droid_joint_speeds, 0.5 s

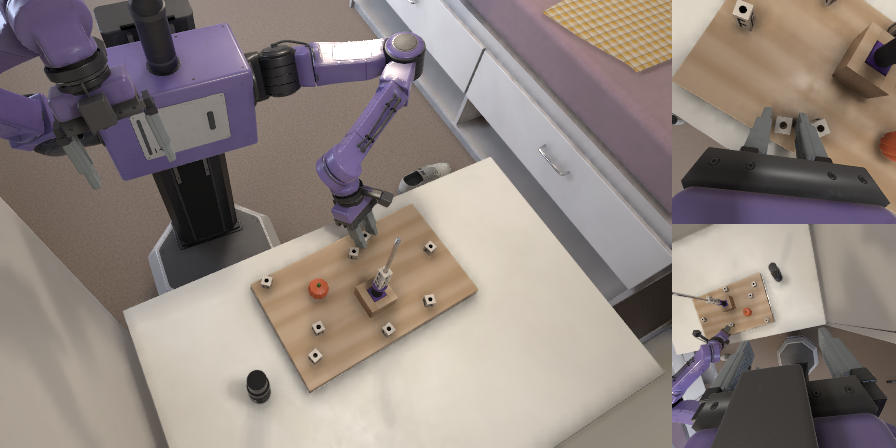R joints 156 24 78 71 -2 -132 99, 427 -101 473, 38 10 -92, 2 -99 -10, 94. L joints 122 74 59 132 38 100 58, 465 306 45, 41 23 -88, 49 -87 0, 34. Torso joints 719. Base. Camera 895 -52 1042, -42 27 -87, 41 91 8

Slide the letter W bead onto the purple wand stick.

[0.00, 0.00, 0.00, 0.00, 0.00, 0.00, 0.00, 0.00, 0.01, 0.00, 0.00, 0.00, 0.01, 0.01, -0.01, 1.00, 0.000, 0.000, 0.000, 0.000]
